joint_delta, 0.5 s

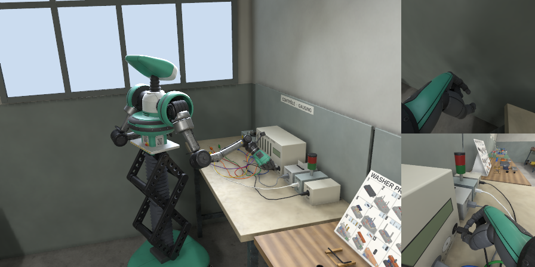R joints 3 27 3 98 -20 -84 122, 462 -505 57, 55 -21 -81, -35 -94 0, 1, tips 17 36 124, 18 58 125, 7 45 62, -10 43 56, -22 41 51. L joints -36 13 0 144 -37 -91 122, 281 364 100, 57 15 -81, 27 -96 2, 13, tips 15 -27 125, 15 -66 125, 6 -43 74, -10 -40 66, -22 -39 60. Torso joints 363. Base. Camera -902 -1726 850, 55 78 -30, 81 -59 -5

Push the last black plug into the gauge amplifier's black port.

R516495495484493495505499t501523490i503476490m500500500r500500501l500500500 L502500500499500499499501t500500500i500500500m500500500r500500500l500500500 B500500500
